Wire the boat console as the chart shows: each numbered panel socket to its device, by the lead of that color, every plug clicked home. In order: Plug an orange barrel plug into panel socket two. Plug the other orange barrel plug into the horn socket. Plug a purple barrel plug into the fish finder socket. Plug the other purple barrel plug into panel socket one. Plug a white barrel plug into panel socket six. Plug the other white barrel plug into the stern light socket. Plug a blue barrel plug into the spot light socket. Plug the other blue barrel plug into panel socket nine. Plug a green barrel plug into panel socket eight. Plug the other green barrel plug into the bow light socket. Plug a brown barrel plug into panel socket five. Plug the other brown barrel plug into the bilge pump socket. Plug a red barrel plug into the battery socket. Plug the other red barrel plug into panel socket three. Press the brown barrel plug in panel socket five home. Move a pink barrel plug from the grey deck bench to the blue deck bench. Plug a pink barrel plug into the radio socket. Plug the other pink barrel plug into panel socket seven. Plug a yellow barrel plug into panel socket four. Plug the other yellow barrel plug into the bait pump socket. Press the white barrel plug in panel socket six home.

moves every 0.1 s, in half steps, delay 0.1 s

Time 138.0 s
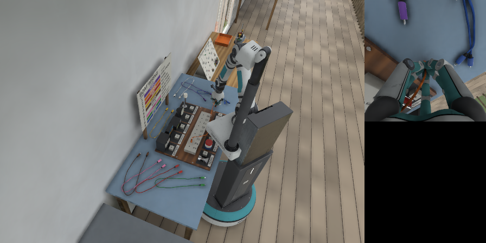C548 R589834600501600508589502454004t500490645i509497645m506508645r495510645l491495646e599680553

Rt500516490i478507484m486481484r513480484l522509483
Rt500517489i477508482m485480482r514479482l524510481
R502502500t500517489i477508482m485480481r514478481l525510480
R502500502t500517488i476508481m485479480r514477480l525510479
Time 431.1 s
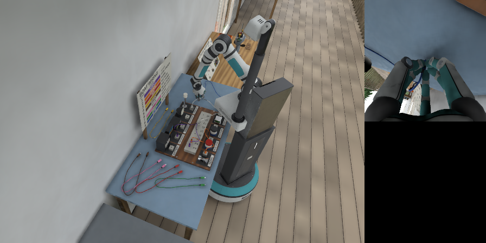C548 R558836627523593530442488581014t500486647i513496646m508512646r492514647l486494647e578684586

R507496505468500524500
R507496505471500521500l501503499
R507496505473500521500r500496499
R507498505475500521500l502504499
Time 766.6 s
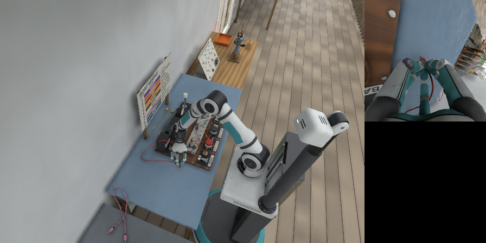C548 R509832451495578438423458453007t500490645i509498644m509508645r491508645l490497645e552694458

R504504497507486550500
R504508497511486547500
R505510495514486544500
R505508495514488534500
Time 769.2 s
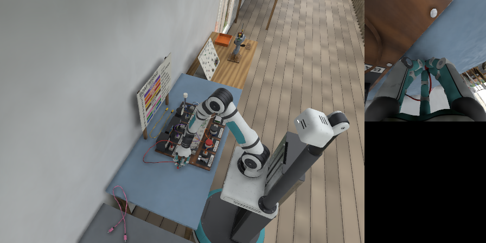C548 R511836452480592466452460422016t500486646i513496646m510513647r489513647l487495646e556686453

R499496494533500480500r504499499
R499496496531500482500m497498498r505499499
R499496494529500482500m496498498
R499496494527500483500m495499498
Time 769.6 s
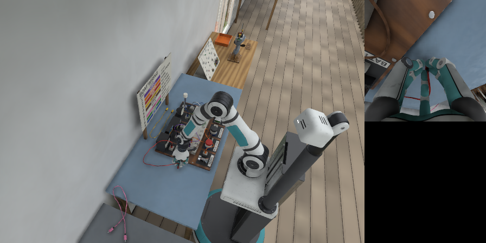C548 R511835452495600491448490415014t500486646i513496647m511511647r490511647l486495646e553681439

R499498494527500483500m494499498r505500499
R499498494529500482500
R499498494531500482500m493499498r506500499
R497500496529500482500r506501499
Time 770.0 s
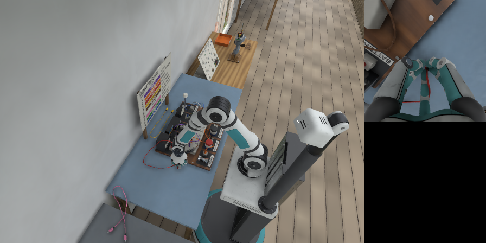C548 R510834451507599510448512415014t500486646i513496647m511511647r490511647l486495646e550681433

R500500500522500488500m492499498
R502502502517500491500r506501498
R502502500520500488500m492500498r507501498
R502502498520500488500r504501499
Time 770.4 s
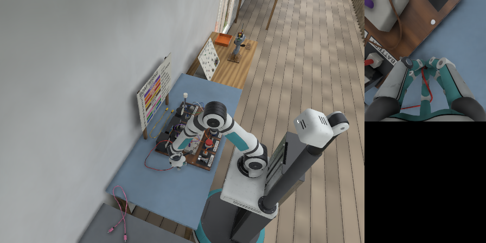C548 R510834452517595527450532419011t500485647i513496647m507511646r493511646l486495646e545684426

R500502500m500501500r500501500
R502502502496500503500m502501500r498500500
R502502502487500508500t500502499
R502504500482500511500
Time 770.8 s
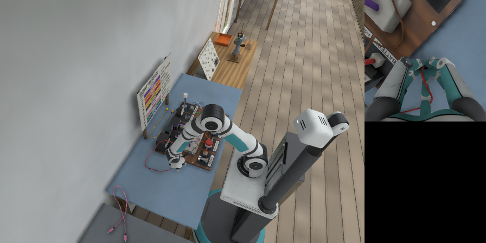C548 R510835451518594529451534420013t500484647i513496647m508512646r492512646l486495646e544685425

R502504498478500514500t500502499m501500501r499500501
R502502498480500514500
R500498502489500508500
hold
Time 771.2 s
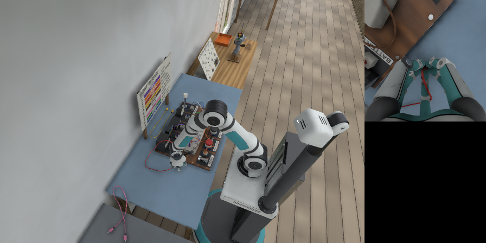C548 R510836451509598515448518416014t500486646i513496647m509512647r491512647l486495646e547683429

Rt500500501
hold
Rt500499500
hold
R504500501
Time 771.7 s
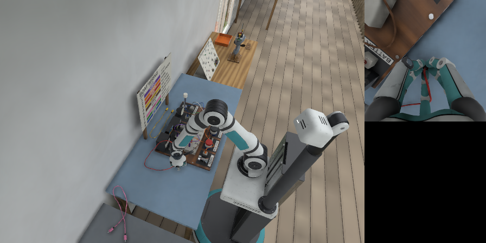C548 R509836451509598515448517416014t500486647i514496647m509512647r491512647l486495646e547683430

hold
hold
R502496502498500500500i499500500m499499499r501499499
R502496502496500503500t500503500i497501500m498497499r502497499l503501500
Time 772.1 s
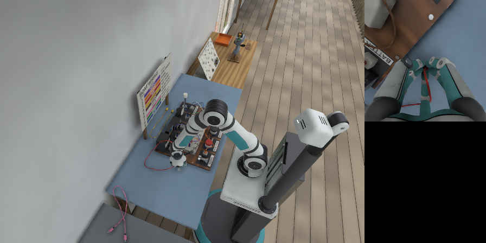C548 R510836451509598515448517416014t500485646i514496647m509512647r491512647l486495646e547683430

R502496500493500505500t500503499i495501498m497496498r504495498l504502498
R502494498489500506500t500506497i491503495m494492495r506492495l509503495
R499494496487500506500t500506497i490503495m494492495r506492495l510503495
R497496494487500508500i491503495l509503495
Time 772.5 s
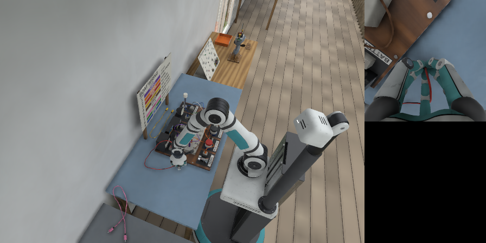C548 R509835450505600507448509415008t500488646i511496646m507509646r493509646l488496646e550681432

R497498494489500508500
R499498496493500505500
R502498498
R502498500498500500500
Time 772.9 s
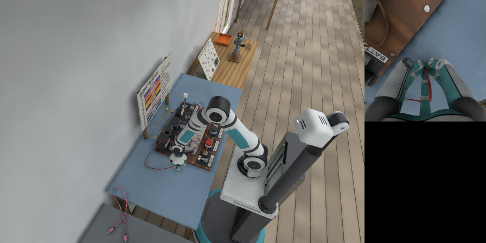C548 R508835449501600502448502415007t500488646i511496646m507509646r493509646l489496646e550681433

hold
hold
R502498502498500502500t500507496i489504493m493491494r507491493l511504493
R502496502496500503500t500513492i481506487m489484488r512484487l519507487
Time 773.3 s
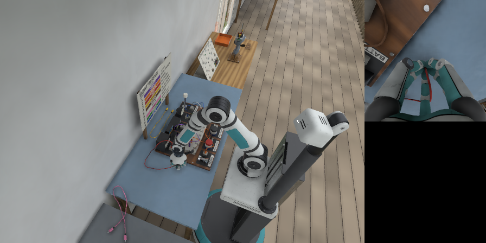C548 R508835449501600501448502415007t500488646i511496646m507509646r493509646l489496646e550681433

Rt500517489i475508482m485480483r515479482l525508482
hold
R502498500i478507483
R502496500m487482484l522508483
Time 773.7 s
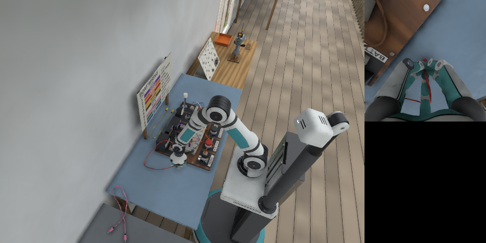C548 R508835449500600500448500415001t500490645i508497645m505506644r495507644l491497645e551681434

R502490502
R502482502
R502474502
R502472500
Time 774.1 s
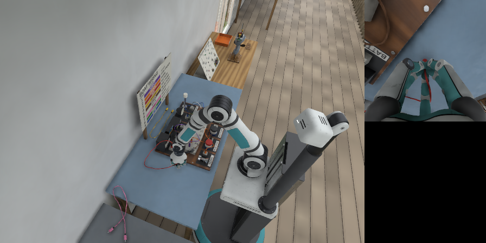C548 R508831449500600500448500415001t500490645i508497645m505506644r495507644l491497645e553678433

R502480500
R502492502
hold
hold
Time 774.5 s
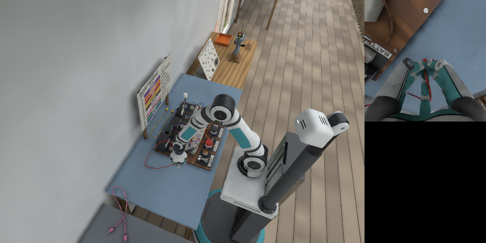C548 R508829449500600500448500415001t500490645i508497645m505506644r495507644l491497645e555677432

R502474502501500504500t500518487i474509478m484479479r516478478l526509478
R505446503503498508500t500526479i465512465m479471466r522470465l536512465
R510426512504494511500t500527478i464512463m478470464r522469463l537512463
R516416523504490511500t500527478i463512462m478470463
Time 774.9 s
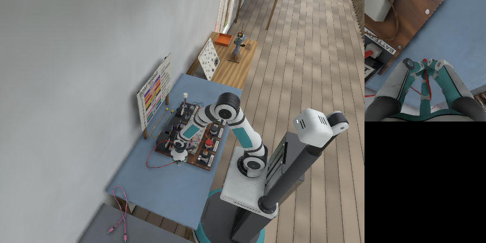C548 R509819450495600502449499414001t500491644i508497645m505506644r495507645l491497645e564671430

R525416548504490509500r522469462l537512462
R536426573503492508500
R545448591500494502500
R551468600498494498500
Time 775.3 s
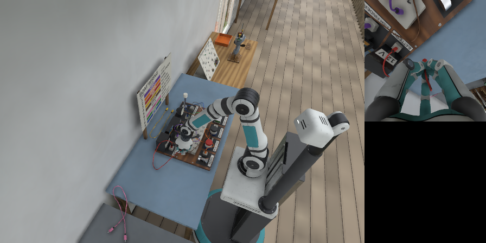C548 R514805462489599503455498411001t500491644i508497645m505506644r495507645l491497645e577664429

R552484606497496496500
R555494610497496496500
R555502610497494496500
R552506608496494499500
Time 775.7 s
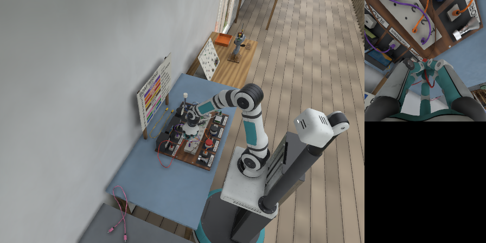C548 R526802485491600500458496409001t500491644i508497645m505506644r495507645l491497645e582664436

R549520599494494499500
R544534587493494497500
R532548565493496495500
R520558541491496496500
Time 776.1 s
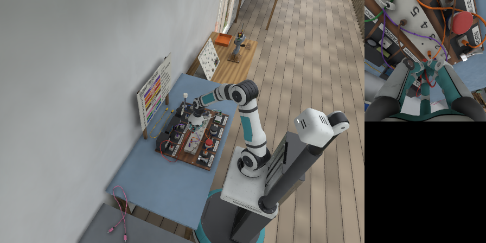C548 R536807506492599494462491408001t500491644i508497645m505506644r496507645l491497645e581670450

R510556519493498495500
R505544507495500497500
R504524499
hold
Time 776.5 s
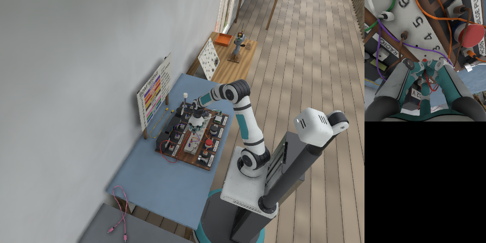C548 R537819510495599488463487408001t500491644i508497645m505506644r496507645l491497645e577678461

R502498498
hold
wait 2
R500498498
hold
